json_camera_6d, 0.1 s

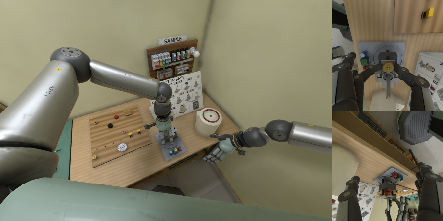R 245 202 638, -44 42 79, -36 72 -59, 126, tips 0 -75 145, 23 74 147, 0 74 147, -23 74 146. L -17 127 685, 0 63 78, -34 -73 59, 22, tips 0 22 144, 23 -78 145, 0 -18 146, -23 -79 145. Base. Head 7 51. Camera 1571, 0 -63 -78
{"right": {"position": [0.245, 0.202, 0.638], "rotation": [0.821, 0.546, 0.168, -0.360, 0.723, -0.589], "gripper": 0.126, "thumb": [0.000, -0.075, 0.145], "index": [0.023, 0.074, 0.147], "middle": [0.000, 0.074, 0.147], "ring": [-0.023, 0.074, 0.146]}, "left": {"position": [-0.017, 0.127, 0.685], "rotation": [-0.940, 0.262, -0.217, -0.340, -0.734, 0.588], "gripper": 0.022, "thumb": [0.000, 0.022, 0.144], "index": [0.023, -0.078, 0.145], "middle": [0.000, -0.018, 0.146], "ring": [-0.023, -0.079, 0.145]}, "base": [0.000, 0.000, 0.000], "head": [0.115, 0.889]}

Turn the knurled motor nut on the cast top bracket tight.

{"right": {"position": [0.245, 0.202, 0.637], "rotation": [0.822, 0.545, 0.167, -0.360, 0.723, -0.589], "gripper": 0.126, "thumb": [0.000, -0.076, 0.145], "index": [0.023, 0.074, 0.147], "middle": [0.000, 0.074, 0.146], "ring": [-0.023, 0.074, 0.146]}, "left": {"position": [-0.017, 0.128, 0.684], "rotation": [-0.708, 0.546, -0.447, -0.706, -0.553, 0.442], "gripper": 0.022, "thumb": [0.000, 0.021, 0.144], "index": [0.023, -0.077, 0.145], "middle": [0.000, -0.018, 0.145], "ring": [-0.023, -0.079, 0.145]}, "base": [0.000, 0.000, 0.000], "head": [0.115, 0.890]}
